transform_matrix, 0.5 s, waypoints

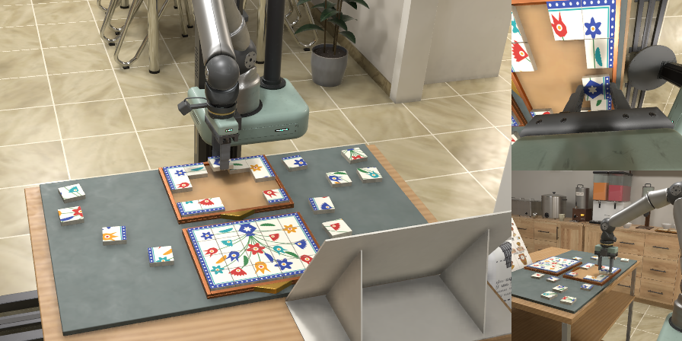R 484 -165 56, 1 0 -100, -100 -5 -1, 48. Base. Camera 2057 -615 1069, -80 27 -54, 30 95 5
matrix: 0.047 -0.999 0.006 0.484 -0.999 -0.047 0.003 -0.165 -0.002 -0.006 -1.000 0.056; gripper: 0.048
base: 0.000 0.000 0.000

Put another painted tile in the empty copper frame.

matrix: 0.002 -1.000 0.003 0.478 -1.000 -0.002 0.000 -0.173 0.000 -0.003 -1.000 0.054; gripper: 0.038
